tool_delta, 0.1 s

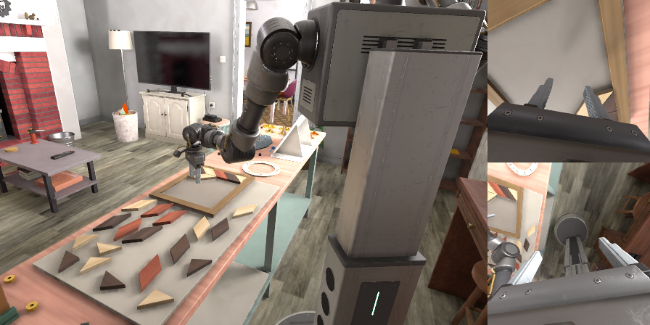R 352 70 1049, 0 100 0, 100 0 9, 110. L -198 554 1163, 0 100 0, -50 0 87, 59. Base. Camera 621, 1 38 93, 100 -4 0

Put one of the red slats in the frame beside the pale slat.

R500500500500500500500 L549445500500500482500 B500500500
